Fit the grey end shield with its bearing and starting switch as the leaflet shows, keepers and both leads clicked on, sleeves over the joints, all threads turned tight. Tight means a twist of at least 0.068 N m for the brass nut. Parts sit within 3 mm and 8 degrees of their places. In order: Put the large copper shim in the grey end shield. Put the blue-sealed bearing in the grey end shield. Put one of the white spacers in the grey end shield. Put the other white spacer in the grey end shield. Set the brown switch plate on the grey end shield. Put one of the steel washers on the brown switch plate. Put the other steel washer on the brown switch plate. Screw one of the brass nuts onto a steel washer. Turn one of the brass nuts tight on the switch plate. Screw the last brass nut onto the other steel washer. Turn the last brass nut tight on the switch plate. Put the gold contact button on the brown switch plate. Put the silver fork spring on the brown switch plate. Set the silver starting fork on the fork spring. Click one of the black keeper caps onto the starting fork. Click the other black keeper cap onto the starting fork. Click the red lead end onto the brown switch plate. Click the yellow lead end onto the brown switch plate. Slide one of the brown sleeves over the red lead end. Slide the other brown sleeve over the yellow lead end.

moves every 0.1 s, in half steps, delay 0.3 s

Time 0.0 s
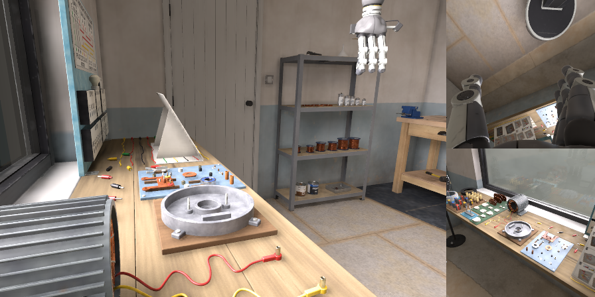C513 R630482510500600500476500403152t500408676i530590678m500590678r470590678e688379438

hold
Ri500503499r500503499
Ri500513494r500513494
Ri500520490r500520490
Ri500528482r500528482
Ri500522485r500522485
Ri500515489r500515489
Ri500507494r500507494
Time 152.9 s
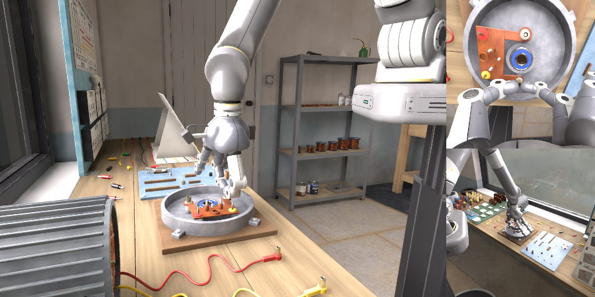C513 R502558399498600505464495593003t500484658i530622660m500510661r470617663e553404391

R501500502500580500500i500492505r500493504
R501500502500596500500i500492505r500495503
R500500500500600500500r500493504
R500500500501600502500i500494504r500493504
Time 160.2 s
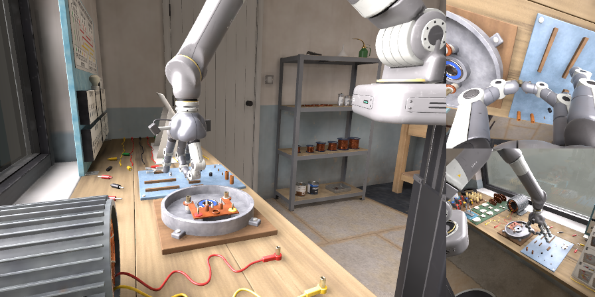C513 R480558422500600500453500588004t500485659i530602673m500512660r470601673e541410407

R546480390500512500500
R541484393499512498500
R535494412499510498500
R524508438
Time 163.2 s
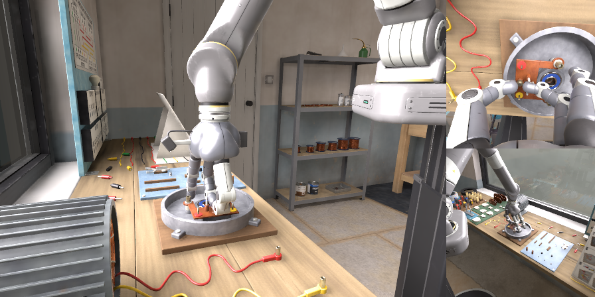C513 R496559379501600496469504595009t500482658i530608670m500515661r470607670e552408386

R497470509500502500500i500511491r500507494
R482476538500506500500t500500499r500504497
R467490573500510500500i500506494
R455504595500514500500i500504497
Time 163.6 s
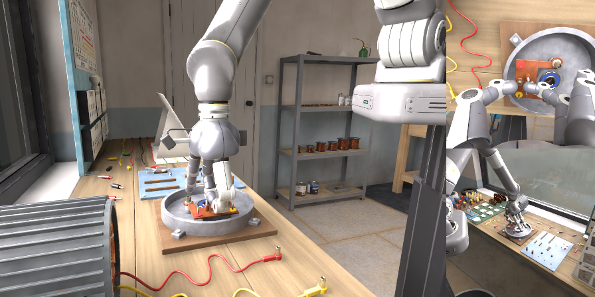C513 R496556380501600496469504595009t500483658i530617664m500515661r470622659e554406387

R452510604502518499500i500503497
R453510606502520499500
R451510607501522502500i500501499
R451512607501524502500
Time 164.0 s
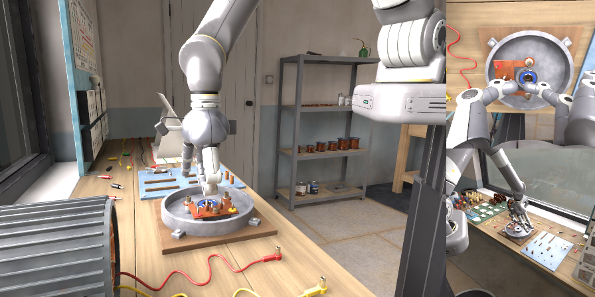C513 R489555396500600497478503598009t500483658i530623659m500515661r470625657e547408395

R451512607503524501500
R452510604503522501500
R452510604503522501500
R453510606503522501500
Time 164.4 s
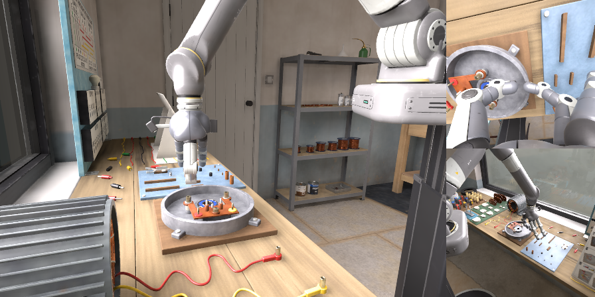C513 R478557420500600498495502600009t500483658i530625657m500515661r470625657e538414405

R453512606501520502500
R455512598501518502500
R459510590501514502500
R469506569501510502500
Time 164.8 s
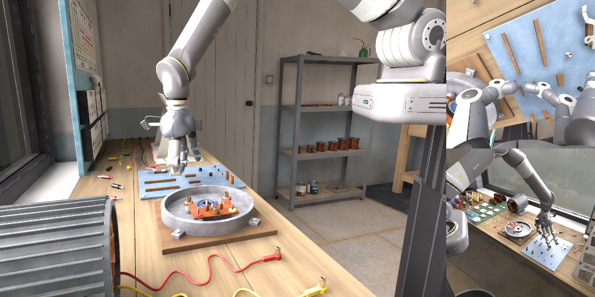C513 R467560444501600499512501599009t500483658i530625657m500515661r470625657e530423416

R479504548
R487502528501502502500
R493500514
R496500505
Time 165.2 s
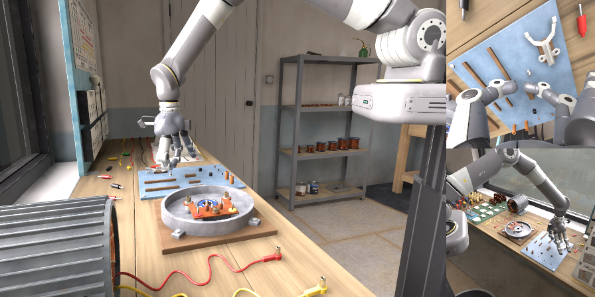C513 R458562462500600500522500598009t500483658i530625657m500515661r470625657e525431425

hold
hold
R500512500
R501524502
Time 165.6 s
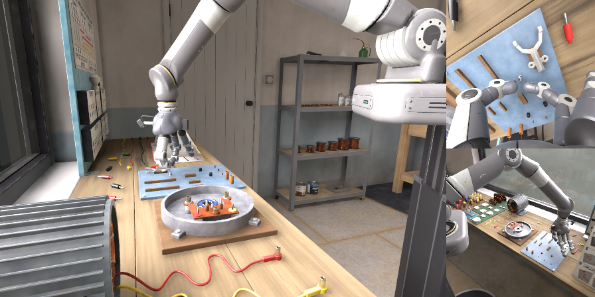C513 R457562464500600500522500597009t500483658i530625657m500515661r470625657e525432426

R501528502
R500520500
R502510499
R500502500500500500500
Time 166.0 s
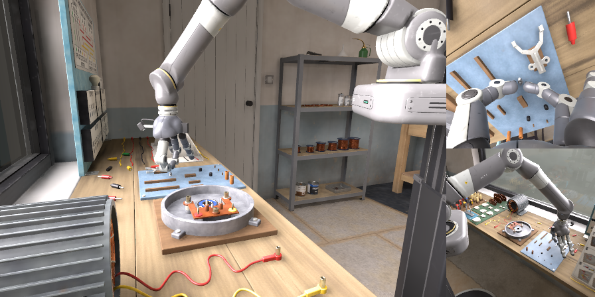C513 R457567465500600500522500597009t500483658i530625657m500515661r470625657e524434426

hold
hold
Rt500504500m500495499
Rt500505500
Rm500495500
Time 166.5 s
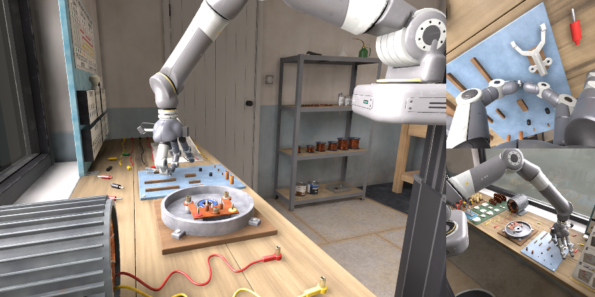C513 R457568465500600500522500597009t500483658i530625657m500515661r470625657e523435426

Rt500504500m500495500
Rt500499500m500499500
Rt500500499i500497503m500497498r500498502
Ri500493505r500496504
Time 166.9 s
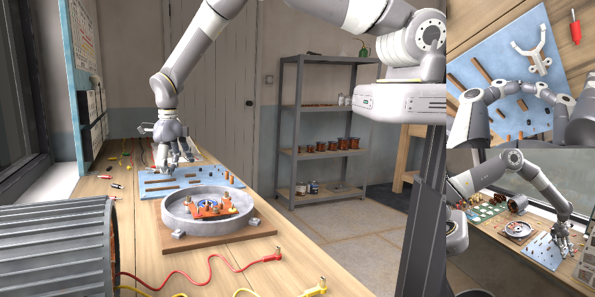C513 R457567465500600500522500597001t500486658i530625657m500511661r470625657e523435426

R500498500t500502499i500493506m500496498r500494505
R502492499i500494504
R507482486i500493505r500496503
R515476468500496500500r500495503
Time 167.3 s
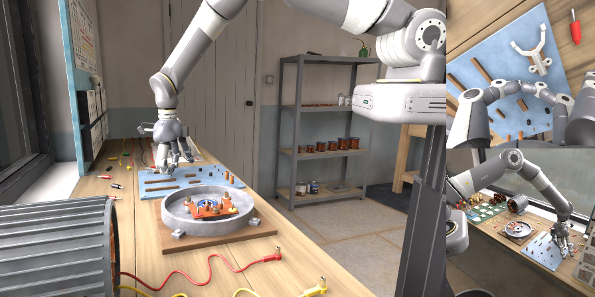C513 R457567465500600500522500597001t500486658i530619662m500510660r470621660e523435426

R529478439500492500500i500495503m500497498r500495504
R540482413500488500500i500497502r500494504
R548482398502482499500
R550482395502478499500
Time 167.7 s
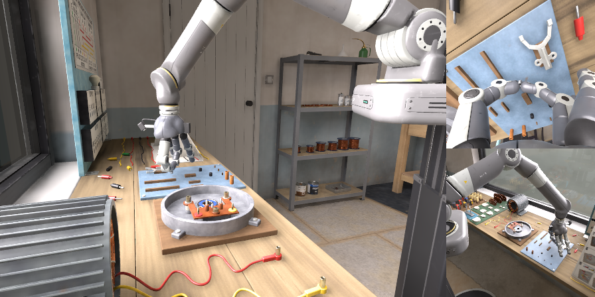C513 R461563457500600500519500598001t500486658i530612666m500510660r470615665e527429422

R550482392499478498500
R550484392499476498500
R551484393501474497500
R550484392499474498500
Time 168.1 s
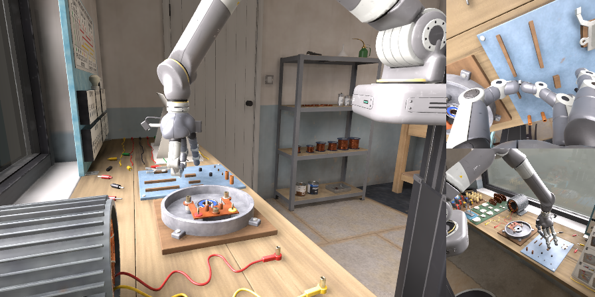C513 R472559434499600500504500600001t500486658i530611667m500510660r470610668e535417409

R550482392499476498500
R550482395500478500500
R549484397500480500500
R545488405499484498500
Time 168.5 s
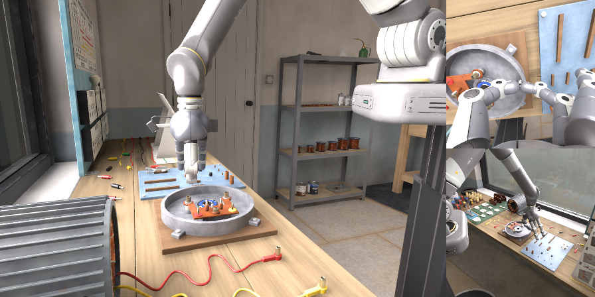C513 R485555407500600500482500598001t500486658i530610668m500510660r470610668e544409398

R534494425499488498500
R526500449
R513504472499496498500
R503508491
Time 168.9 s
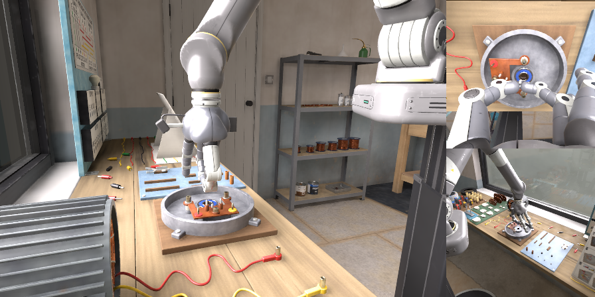C513 R493553389499600500472500596001t500486658i530610668m500510660r470610668e553405389

hold
hold
R500500500
hold
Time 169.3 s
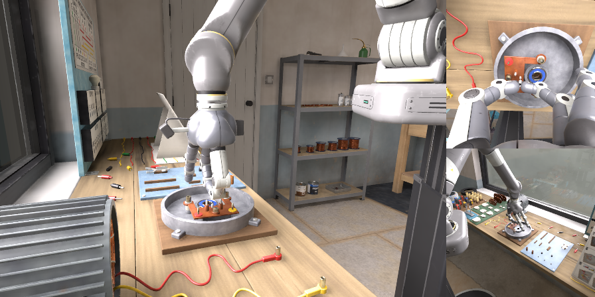C513 R495554386500600500470500596001t500486658i530610668m500510660r470610668e554406388

hold
hold
hold
R498508501501500497500
R498514501502502496500
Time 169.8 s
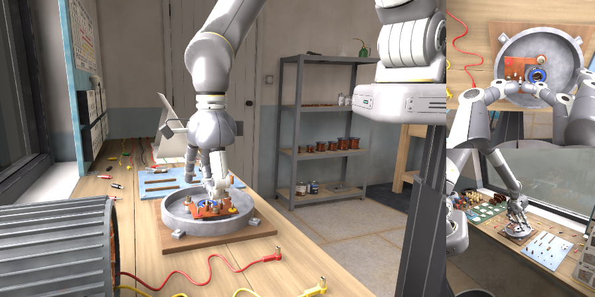C513 R495554386500600499471501596001t500486658i530610668m500510660r470610668e554406388

R500516500501502494500
R500514500
hold
R501502502
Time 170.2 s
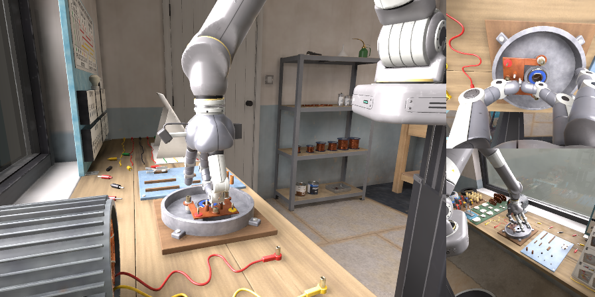C513 R494557386503600500471501596001t500486658i530610668m500510660r470610668e552408387

hold
R500500500
Rm500498499
Rt500501500m500499500
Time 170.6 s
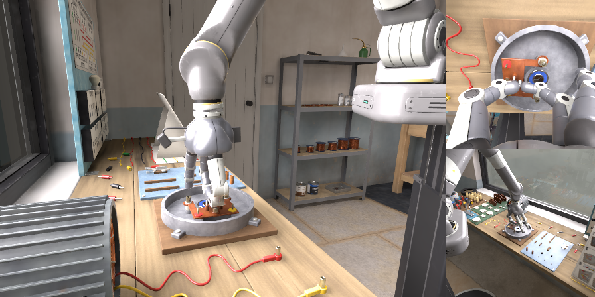C513 R494558386503600500471501596001t500486658i530610668m500510660r470610668e551409387

Rt500499500m500501500
Rt500497500m500502500
Rm500503500
Rt500498500i500506496m500503500r500506496
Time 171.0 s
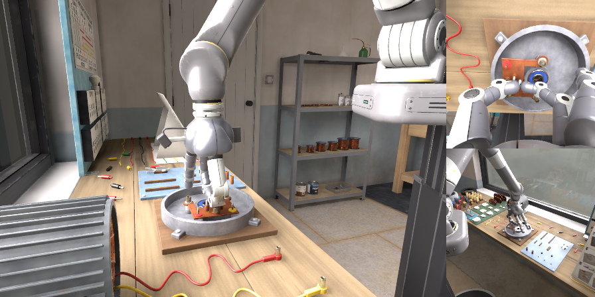C513 R494558386503600500471501596001t500486658i530610668m500510660r470610668e551409387

R500498500i500510493r500510493
R500490500i500511492r500511492
R500482500i500508494r500508493
R501478502i500505496r500505496
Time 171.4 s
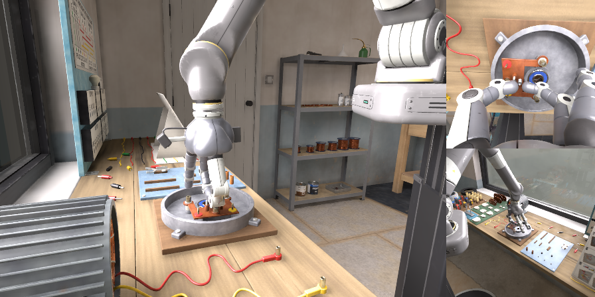C513 R494557386503600500471501596007t500483658i530617663m500513660r470617663e551409387

R501478502r500503497
R500486500i500501499
hold
Rr500501499
